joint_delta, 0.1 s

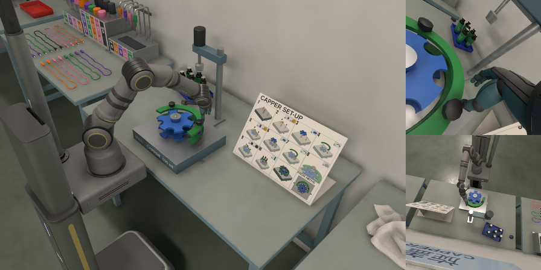R joints 35 31 24 102 32 26 -72, 545 -41 154, 0 0 -100, 87 49 0, 46, tips 15 17 104, 20 75 105, 5 75 105. Torso joints 586. Base. Camera -339 -947 1082, 54 56 -63, 73 -69 1

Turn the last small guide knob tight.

R548468537565532483453514t493485499i500500500m500500500
